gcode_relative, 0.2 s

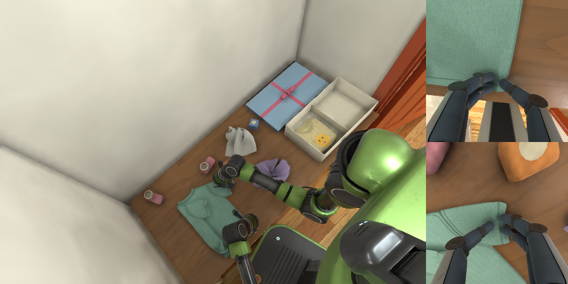R 488 -157 18, -1 -2 -100, -70 -71 2, 9, tips 0 -13 145, 12 13 147, -12 13 146. L 290 -40 18, 1 3 -100, -26 -97 -3, 8, tips 0 13 145, 12 -12 147, -12 -12 147. Base. Camera 185 80 1257, 35 -29 -89, -83 -54 -15

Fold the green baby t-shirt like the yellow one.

T1 G91 G1 X2.2 Y2.0 Z-1.1 A0.0 B0.0 C0.0 S1.8
T1 M100 (thumb) 0.0 2.9 -0.2
T1 M100 (index) 0.0 -4.0 0.0
T1 M100 (middle) 0.0 -1.8 0.0
T2 G91 G1 X1.1 Y2.7 Z0.8 A0.0 B0.0 C0.0 S0.0
T2 M100 (thumb) 0.0 -3.2 -0.2
T2 M100 (index) 0.0 3.4 0.0
T2 M100 (middle) 0.0 4.7 -0.1
